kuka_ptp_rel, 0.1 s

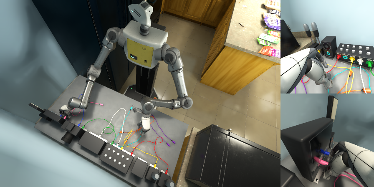R joints 32 24 -23 69 -6 -79 119, 756 -404 48, 44 8 -90, 7 -100 -5, 2, tips 18 39 122, 19 66 123, 7 49 67, -11 46 60. L joints 25 43 -42 125 9 -95 108, 600 239 164, 26 -27 -93, -71 -71 0, 10, tips 17 -32 122, 18 -70 123, 7 -47 80, -11 -43 71. Torso joints 826. Base. Camera 839 316 1229, -44 -17 -88, -43 90 4

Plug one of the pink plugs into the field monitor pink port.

R: PTP_REL {A1 -0.21, A2 0.13, A3 0.21, A4 0.85, A5 0.01, A6 -0.57, A7 -0.25}
R: GRIP(12.9)
R: SET_thumb({thumb_x -0.1, thumb_y -1.5, thumb_z 0.0})
R: SET_index({index_x 0.2, index_y 0.6, index_z 0.9})
R: SET_middle({middle_x 0.0, middle_y 0.0, middle_z 2.0})
R: SET_ring({ring_x 0.0, ring_y 0.0, ring_z 3.0})
L: GRIP(9.6)
